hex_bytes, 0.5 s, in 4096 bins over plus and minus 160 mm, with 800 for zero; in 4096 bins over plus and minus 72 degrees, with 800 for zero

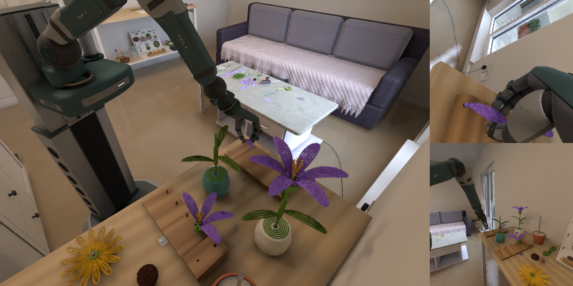R 119 537 624, 7 95 -30, 97 0 24, 18, tips 15 32 123, 23 64 125, 7 65 124. Base. Camera 1443, -1 66 75, 100 1 0

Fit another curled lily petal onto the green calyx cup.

79373B68D8067FD80FFD0800800800800800800800800800800800800
